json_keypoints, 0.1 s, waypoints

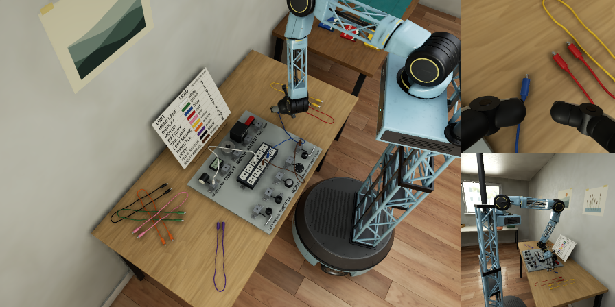R 517 -232 94, 23 -57 -79, -85 -52 12, 23, tips 0 -24 158, 30 123 159, 0 22 160, -30 123 158. Base. Camera 468 1057 1657, 13 -51 -85, -97 -26 0
{"arm": {"points": [489.2, -164.3, 188.5, 535.0, -221.2, 90.9, 498.3, -243.4, 96.2], "thumb": [0.0, -24.1, 157.7], "index": [30.3, 122.7, 158.9], "middle": [0.0, 22.4, 160.1], "ring": [-30.3, 123.3, 158.3]}, "base": [0.0, 0.0, 0.000]}

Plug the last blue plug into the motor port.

{"arm": {"points": [462.8, -163.1, 149.6, 528.0, -214.4, 60.1, 496.9, -245.0, 65.8], "thumb": [0.0, -24.9, 157.9], "index": [30.3, 125.1, 156.8], "middle": [0.0, 22.8, 160.2], "ring": [-30.3, 125.4, 156.8]}, "base": [-0.1, 0.0, 0.000]}
